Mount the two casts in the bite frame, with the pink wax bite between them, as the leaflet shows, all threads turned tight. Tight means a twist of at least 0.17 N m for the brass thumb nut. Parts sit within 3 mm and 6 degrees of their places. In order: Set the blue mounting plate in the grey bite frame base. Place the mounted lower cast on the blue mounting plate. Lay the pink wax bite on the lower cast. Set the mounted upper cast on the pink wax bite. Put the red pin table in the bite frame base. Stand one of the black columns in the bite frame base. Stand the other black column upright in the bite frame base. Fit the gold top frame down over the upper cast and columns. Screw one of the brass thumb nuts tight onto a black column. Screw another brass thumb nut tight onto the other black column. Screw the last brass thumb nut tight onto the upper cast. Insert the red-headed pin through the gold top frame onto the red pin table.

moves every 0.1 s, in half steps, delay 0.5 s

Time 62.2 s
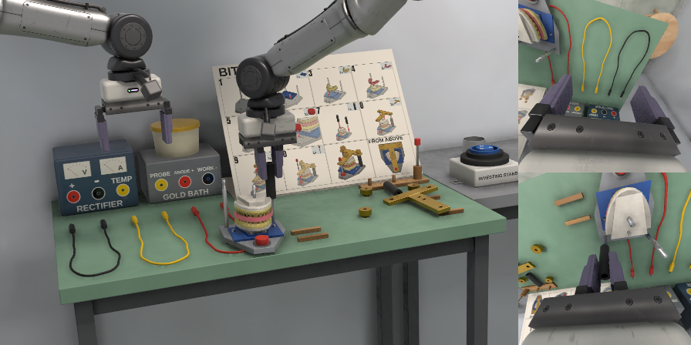C516 R498601598501600501403501478017e556508564 L444576577500600500405500468094e377500540

R500516500
R500508500
hold
hold
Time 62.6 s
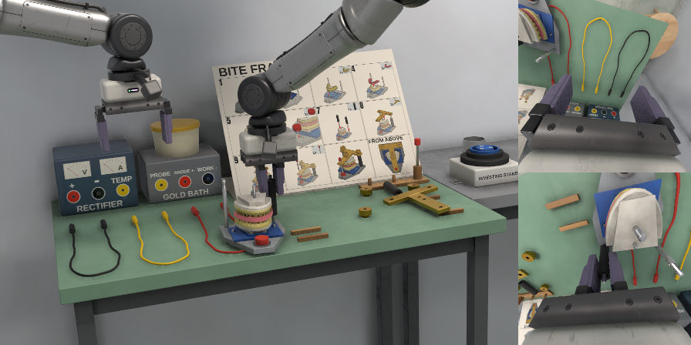C516 R498609598501600501403501478017e554511567 L444576577500600500405500468094e377500540

R500500500
hold
hold
hold
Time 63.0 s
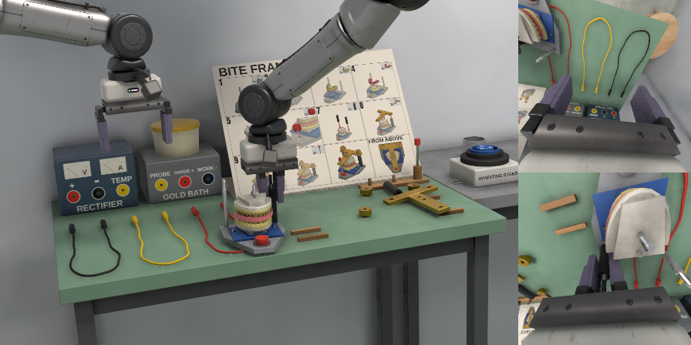C516 R498611598500600501403501478017e553512568 L444576577500600500405500468094e377500540

R500500500500500500510
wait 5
R500478500
R503452501
R507424503
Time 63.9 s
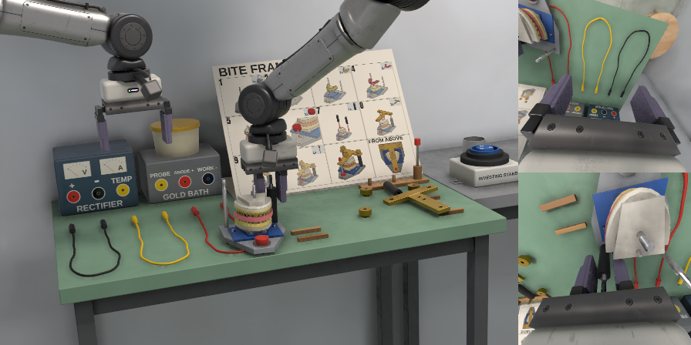C516 R498611598500600501403501478027e553512568 L444576577500600500405500468094e377500541

R515414510
R544438530510500501500
R573474552518502503500
R592504563524502504500e578488521
R591522566524500504500
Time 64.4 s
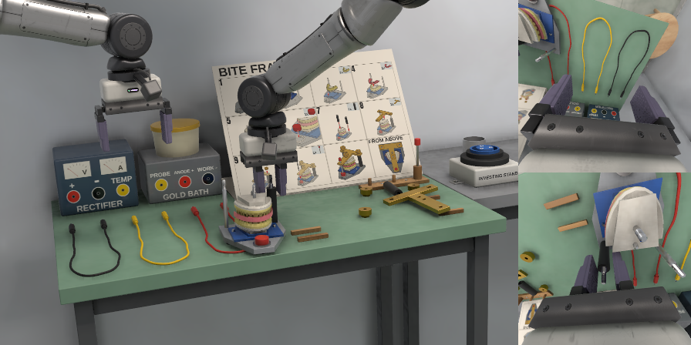C516 R499604598500600501403501478027e556508564 L444576577500600500405500468094e377500541

R592530563522500505500
R590530564522500505500
R593530565522500505500
R593530565522500505500
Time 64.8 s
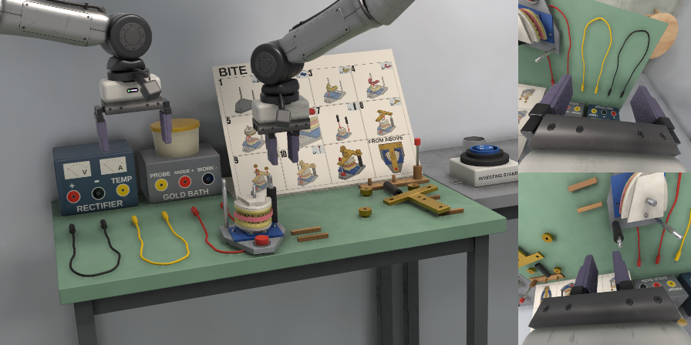C516 R510593606499600509402501479027e569504563 L444576577500600500405500468094e377500541

R592530563522500505500
R591528562522500505500
R587526562521500504500e524502525
R581526556519502505500e515506524
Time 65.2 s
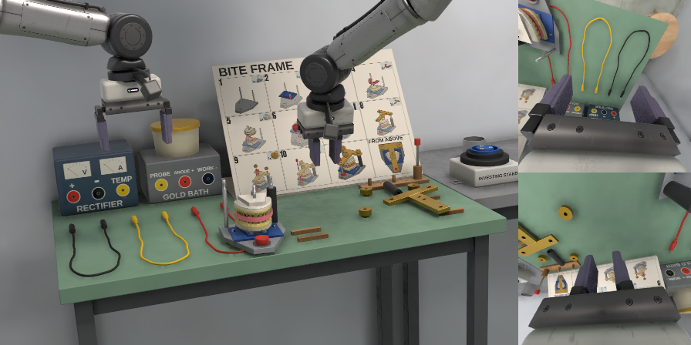C516 R529600620495597525402501479027e582502570 L444576577500600500405500468094e377500541

R561522543514502503500e502508515
R538516524508500502500e494508506
R516512511e492508502
R505510504502500499500e492506502
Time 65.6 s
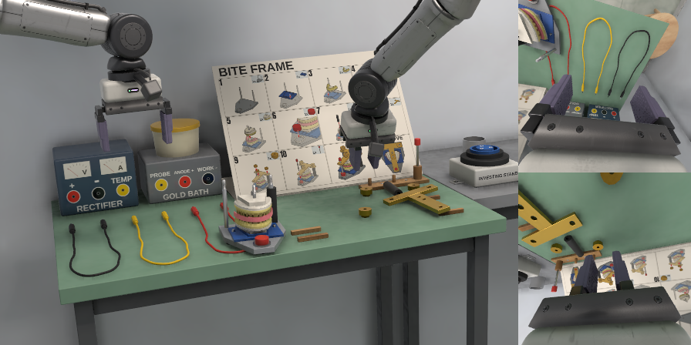C516 R549606633491591540402500479027e589502576 L444576577500600500405500468094e377500541

R500508500e494504501
hold
hold
R500500500
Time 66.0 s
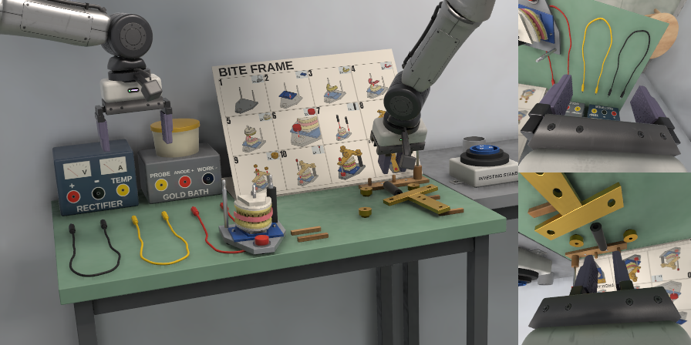C516 R560610641489587548402500479027e589504578 L444576577500600500405500468094e377500541

hold
hold
R500516500
R500532500
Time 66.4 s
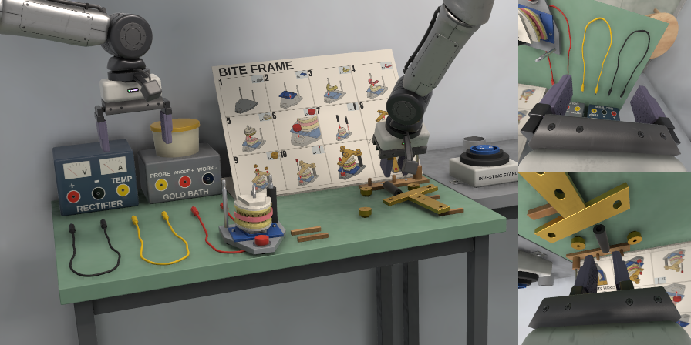C516 R560611642490587549402500479027e588504578 L444576577500600500405500468094e377500541

R498538501
R500536500
R502530499
R499522498
R500512500
R500504500
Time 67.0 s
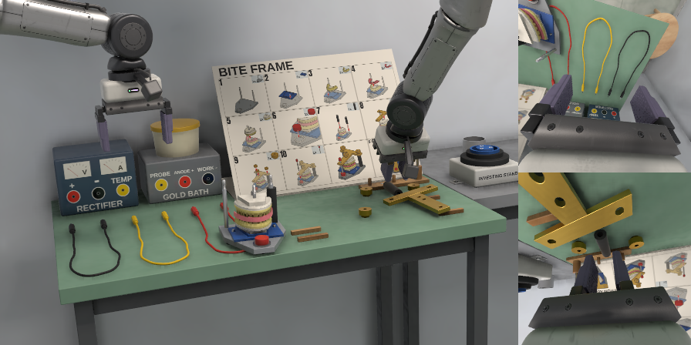C516 R560616642490587549402500479027e584508580 L444576577500600500405500468094e377500541

hold
R500500500500500500482
R500500500
hold
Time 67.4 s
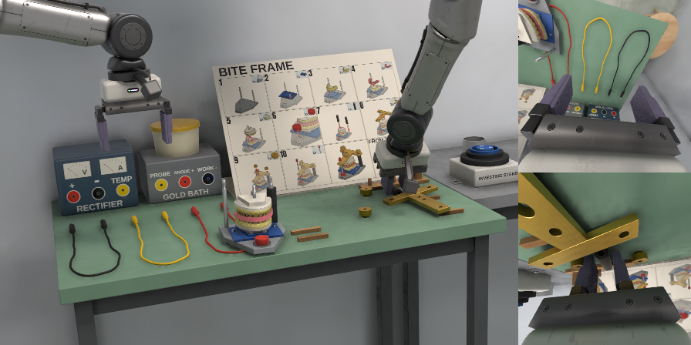C516 R560622641490587549402500479027e580511581 L444576577500600500405500468094e377500540

hold
hold
hold
hold
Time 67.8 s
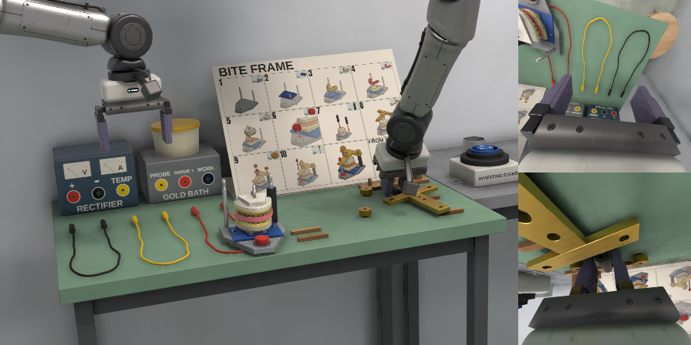C516 R560622642490587549402500479027e580511581 L444576577500600500405500468094e377500541

hold
R500480500
R497458499
R490442495497500499500
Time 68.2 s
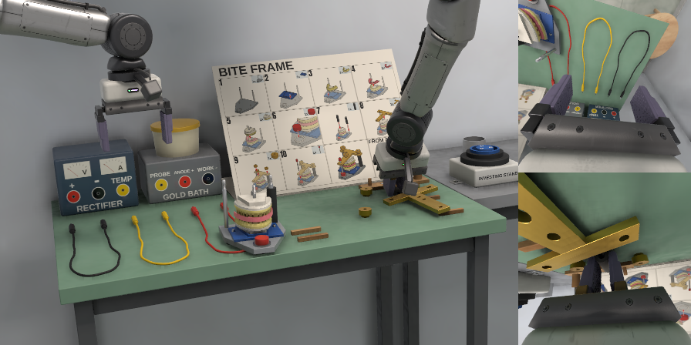C516 R560622642490587549402500479016e580511581 L444576577500600500405500468094e377500541

R476438487492500498500
R448446473474500495500
R426458458457500491500
R411466449449500489500
R404472441447500490500e491528538
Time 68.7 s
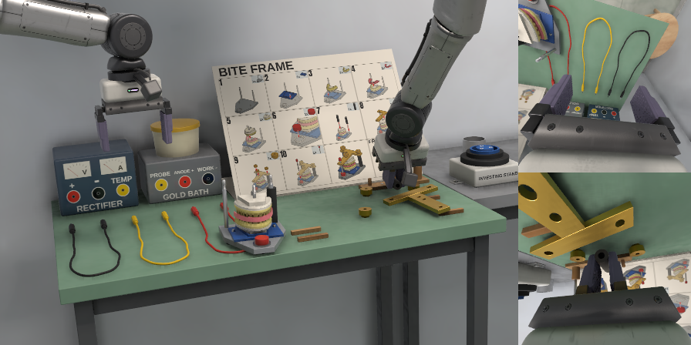C516 R559614641490587548402500479016e586506579 L444576577500600500405500468094e377500541

R402474442447498490500e468540531
R403472444447498490500e448546522
R403470444449500489500e431550514
R403470444449500489500
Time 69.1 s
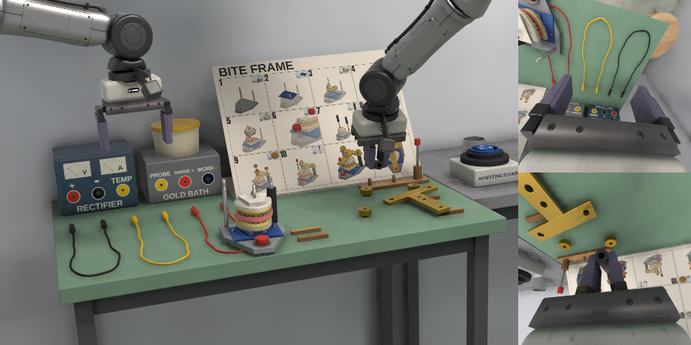C516 R546604633496597524402501480016e594504585 L444576577500600500405500468094e377500541

R401468445449500489500
R400468446449500489500
R401468448449500489500
R402466447447500490500
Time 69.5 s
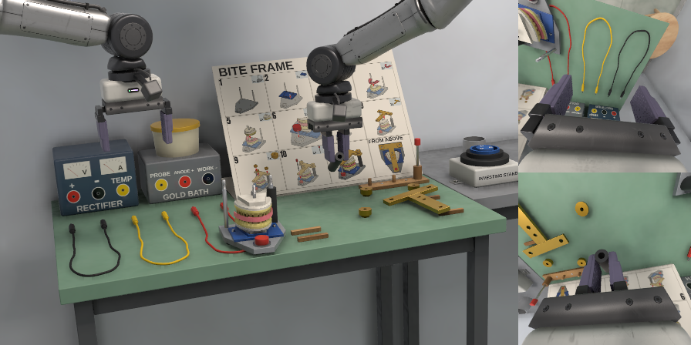C516 R526598621503599486402500479016e585512589 L444576577500600500405500468094e377500540

R402464447446500488500
R403464449449500489500
R408468453452500490500
R422476456456500489500e411506519
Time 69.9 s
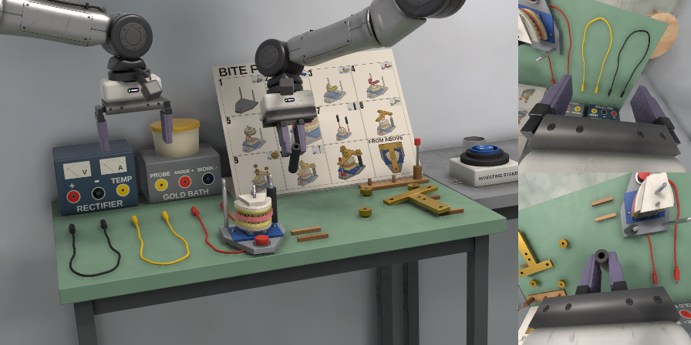C516 R505591609511587451402500478016e564521591 L444576577500600500405500468094e377500540

R447496471471500494500e449508531
R477516488e483508534
R496522498497502499500e497506523
R500516500e500504512
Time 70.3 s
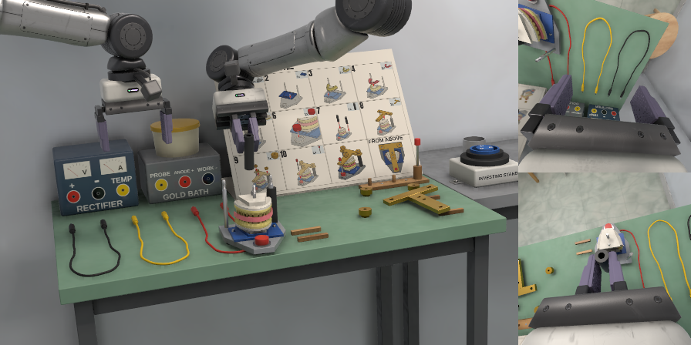C516 R485584598517561423402500478016e541525592 L443576577500600500405500468094e377500540

R498508501
R500504500
hold
hold
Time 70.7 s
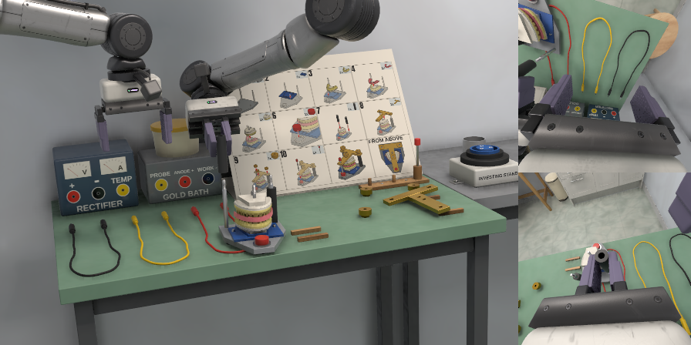C516 R478585594519550415402500478016e534527598 L444576577500600500405500468094e377500540

hold
R500502500501500502500
R498504501
R498506501
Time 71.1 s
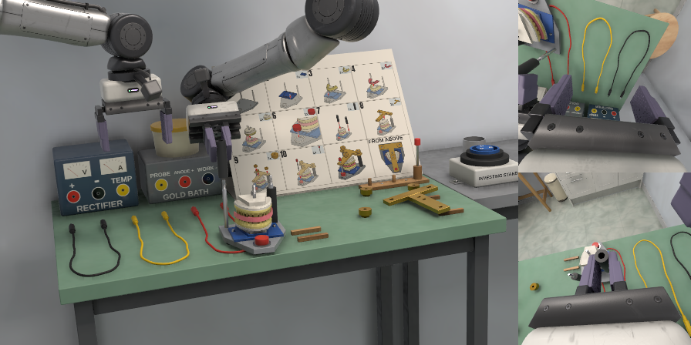C516 R478586594519550415402500478016e534527599 L444576577500600500405500468094e377500541

R498508501
R500512500
R500518500
R501526502
R501532502
R500536500
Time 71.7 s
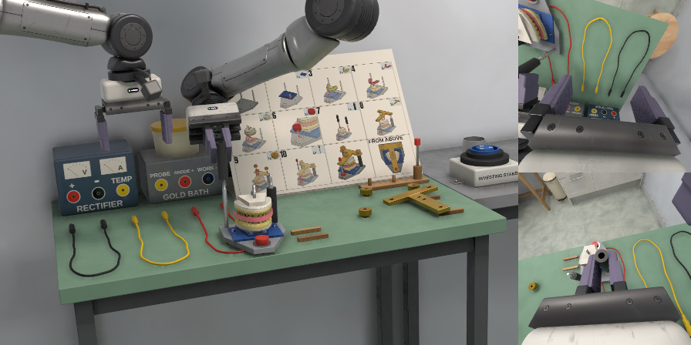C516 R477587594518550416402499478016e533527599 L444576577500600500405500468094e377500540

R500536500
R500536500
R500536500
R500536500
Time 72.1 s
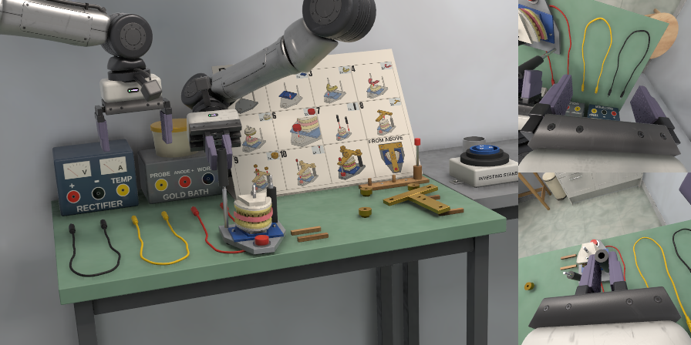C516 R477592594518550415402499478016e532528602 L444576577500600500405500468094e377500540

R498536501
R500536500
R500534500
R500526500
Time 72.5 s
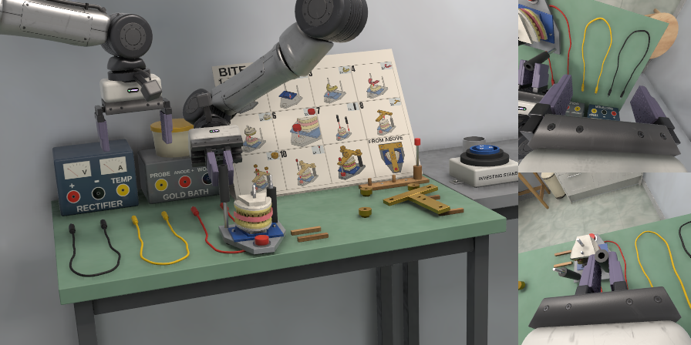C516 R478600594518550415402499478016e528528606 L444576577500600500405500468094e377500540

R500518500
R501510502
Re502500508
hold
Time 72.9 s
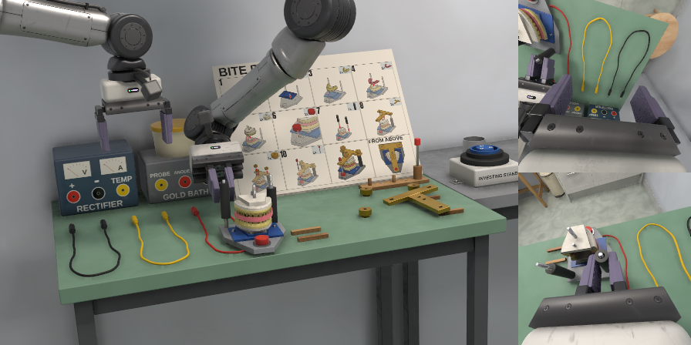C516 R477607594518550415402499478016e523528611 L444576577500600500405500468094e377500540

hold
R500500500500500500500
hold
hold
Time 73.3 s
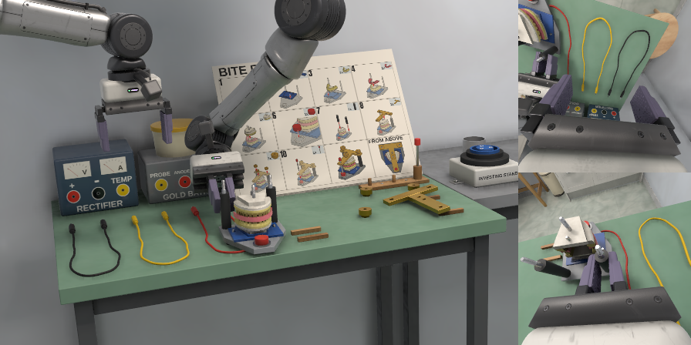C516 R477610594518550415402499478016e521528613 L444576577500600500405500468094e377500540

hold
R500500500
hold
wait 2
R500500500500500500511
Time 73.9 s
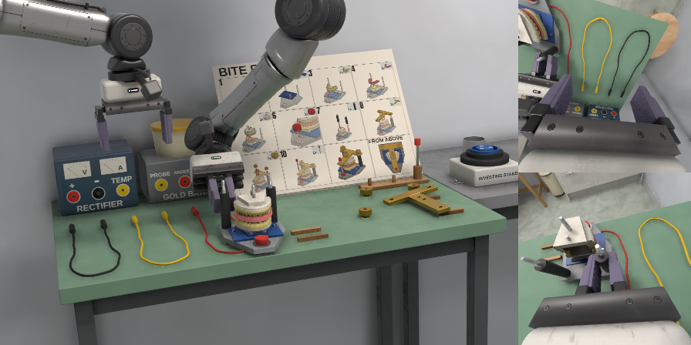C516 R477610594518550415402499478016e521528614 L444576577500600500405500468094e377500541

hold
hold
hold
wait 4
R500480500
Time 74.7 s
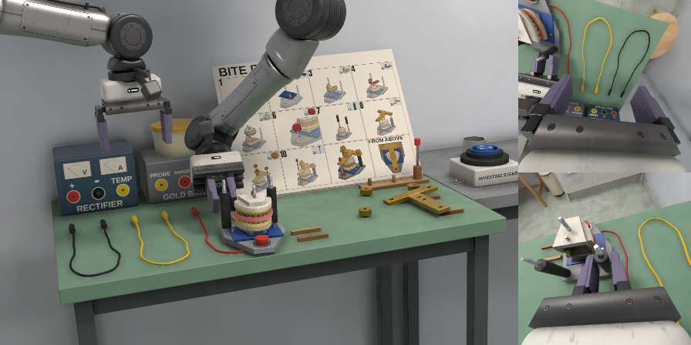C516 R477610594518550415402499478027e521528613 L444576577500600500405500468094e377500541

R500456500503500501500
R503430498
R504412500500500500514
R518408503503498501500
R538420509508498502500
R569458514519496505500
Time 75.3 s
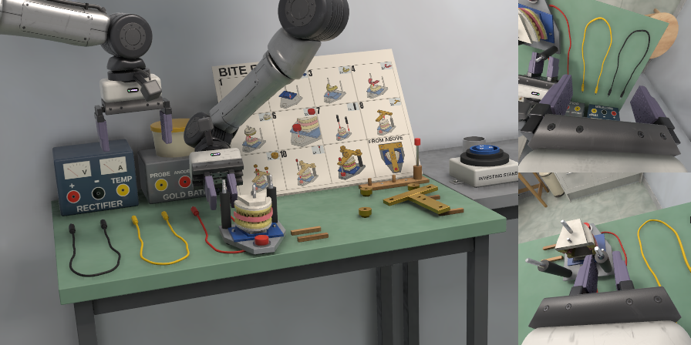C516 R477606594518551416402499478027e525528610 L443576577500600500405500468094e377500541

R594500520529494506500
R605526523534494505500
R604532526533494508500
R603534527533494508500
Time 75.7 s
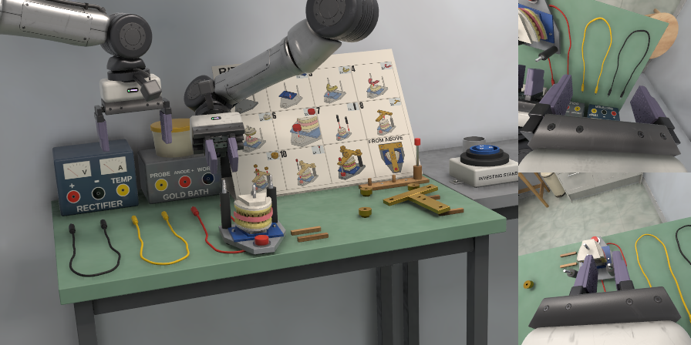C516 R481588595518554418402499478036e538527600 L443576577500600500405500468094e377500541

R604534526532494506500
R604534526532494506500
R603532527534494505500
R601532528534494505500
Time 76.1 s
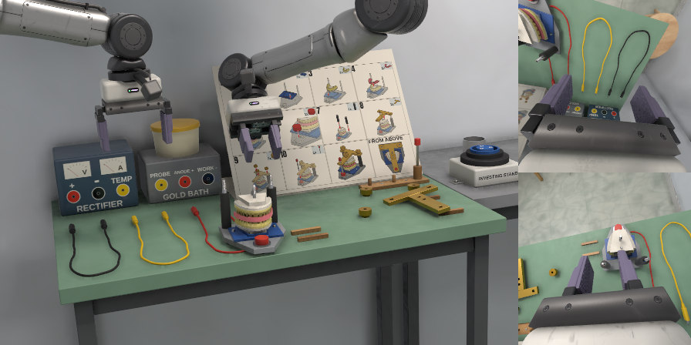C516 R502591600518572433403500474041e560525597 L444576577500600500405500468094e377500541

R603532527533494504500
R603532527533494504500
R603532527533494504500
R603530527534492505500
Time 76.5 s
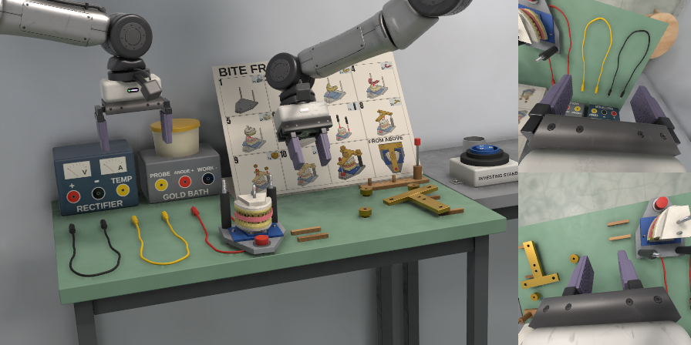C516 R524598606517587453405502470041e580517597 L444576577500600500405500468094e377500540

R601530528533492504500
R594528525530494503500
R582524523527496502500
R560518515520496502500
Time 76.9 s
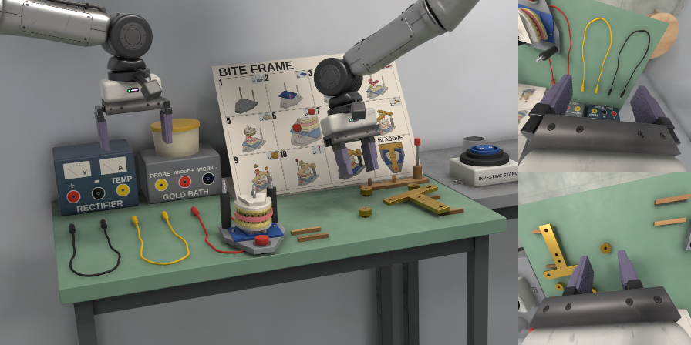C516 R546605611515596476406507467041e595508596 L444576577500600500405500468094e377500541

R536516509513496502500
R515512505
R504510502
R500506500
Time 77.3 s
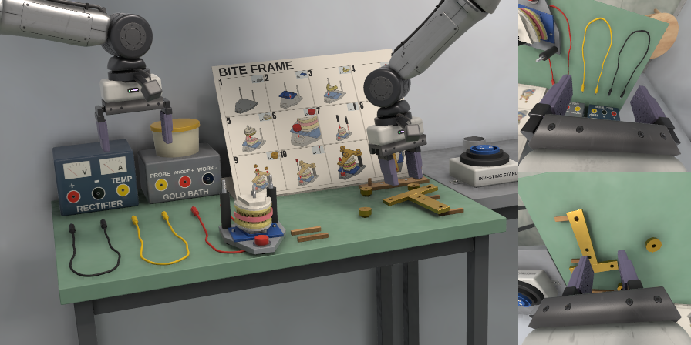C516 R566611617514599498407512464041e604500595 L444576577500600500405500468094e377500541

R500504500
hold
hold
hold
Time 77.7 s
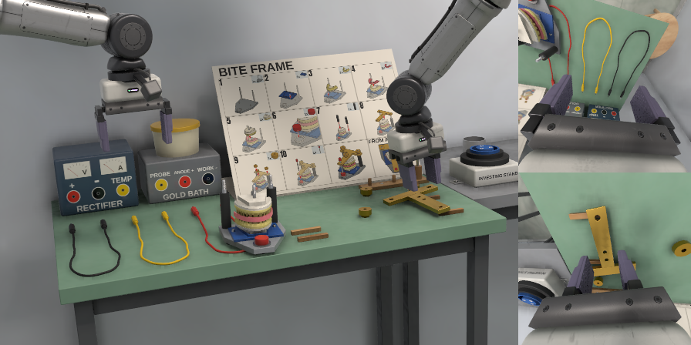C516 R571614618513599504408513463041e604499595 L444576577500600500405500468094e377500541

R500512500
R501526502e488516512
R501530502
R502526503
R503522501498502501500
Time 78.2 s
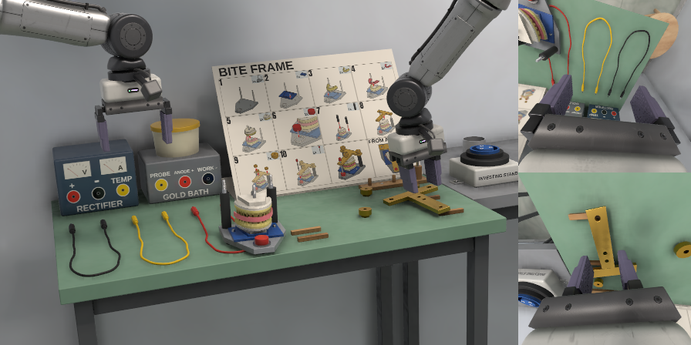C516 R571614618513599504408513463041e604500595 L444576577500600500405500468094e377500540

R503518501
R502510499500500500500
hold
hold
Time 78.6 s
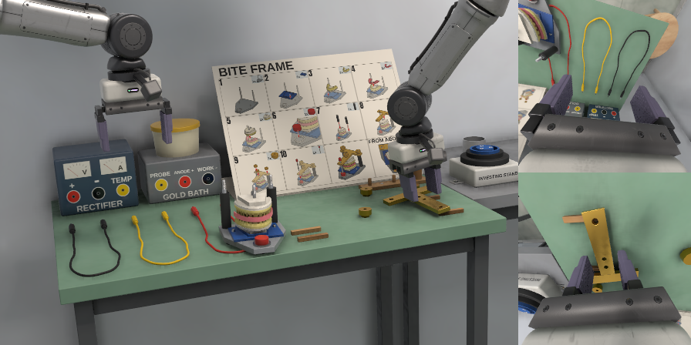C516 R571620618513599504408514463041e601503597 L444576577500600500405500468094e377500540

R501500502500500500473
hold
hold
hold
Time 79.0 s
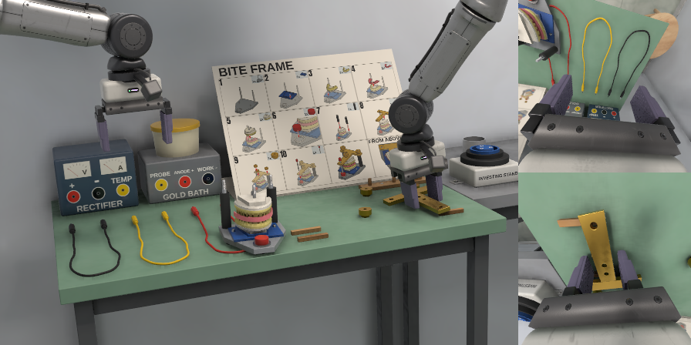C516 R571622618513599504408513464041e600505597 L444576577500600500405500468094e377500540

hold
hold
hold
hold
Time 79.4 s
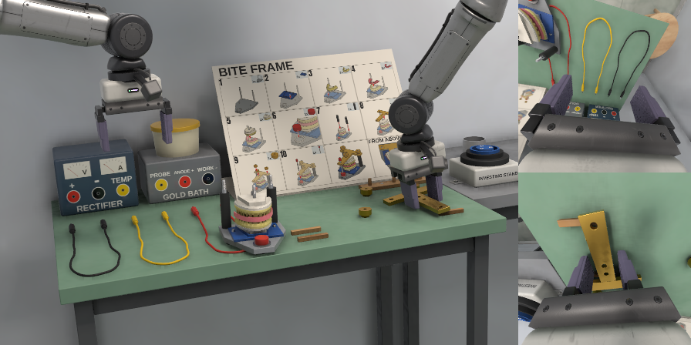C516 R571622619513599504408513464041e600505597 L444576577500600500405500468094e377500541

hold
hold
R497480499
R493458497
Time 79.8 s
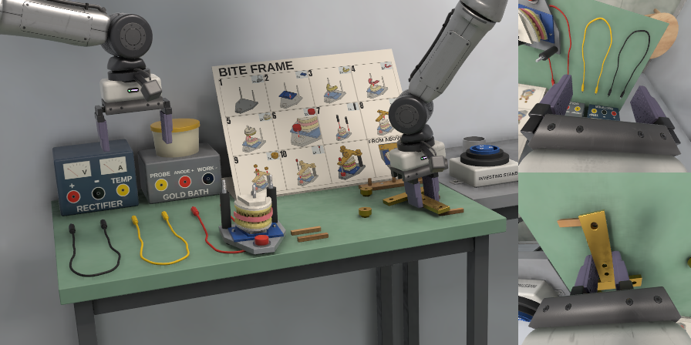C516 R571622619513599504408513464025e600505597 L444576577500600500405500468094e377500541

R483444491
R466442486501502502500
R437450473500504504500
R417460464500506504500
R405468459499506505500
R404470458499504505500e462514460
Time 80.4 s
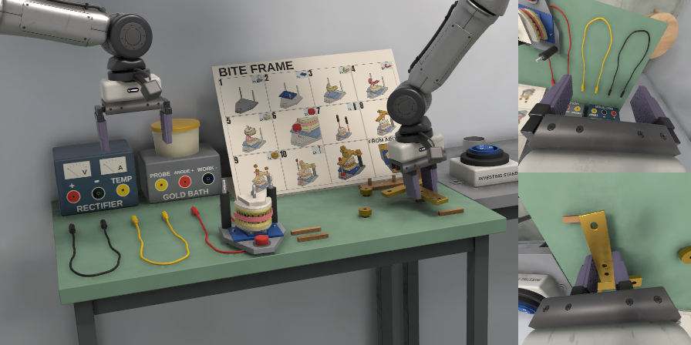C516 R570615618513599503408513464025e603501596 L444576577500600500405500468094e377500541

R405470459500504504500e457514460
R402470459500506504500
R402470459499506505500
R404470458498506504500
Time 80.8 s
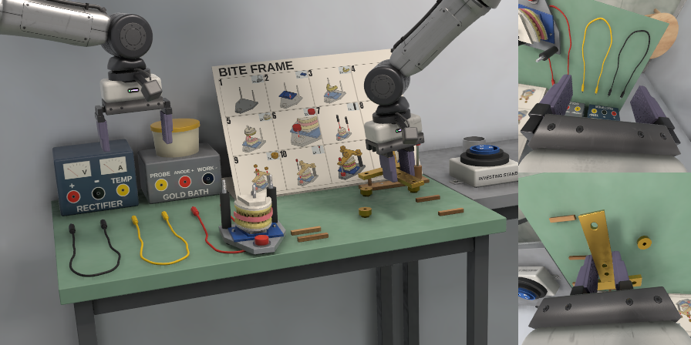C516 R554606611510600503406510467025e600500587 L443576577500600500405500468094e377500541

R405470459499506505500
R405470459499506505500e442510462
R405468459499504505500e441508464
R403470460499504505500e436506464
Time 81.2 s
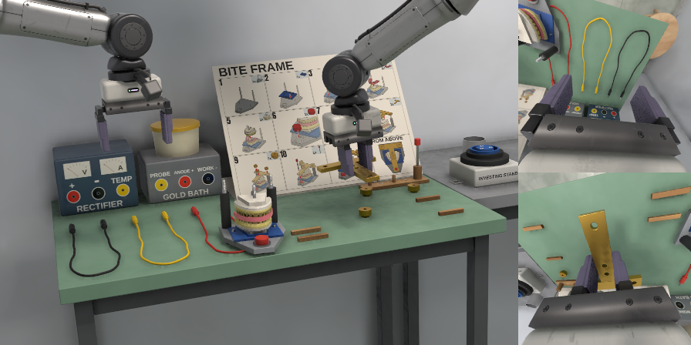C516 R533599602506600502405507471025e590502578 L443576577500600500405500468094e377500540

R404472458499506505500e432504464
R410478459499506503500e432504469
R426502467499504503500
R450526479499502503500
